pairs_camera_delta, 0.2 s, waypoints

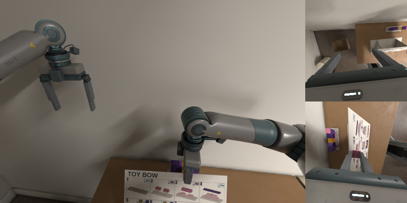R 133 283 529, 4 87 49, -20 49 -85, 31. L -303 21 541, 0 87 50, 100 1 -1, 128. Base. Camera 1569, 0 -86 -50

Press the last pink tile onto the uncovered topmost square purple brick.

R: position x=-6 y=-41 z=+61 rotation rx=+0.4 ry=-2.6 rz=-0.4 grip=-10 | L: position x=+0 y=+0 z=+0 | base forward=+0 left=+0 turn_left=+0.0
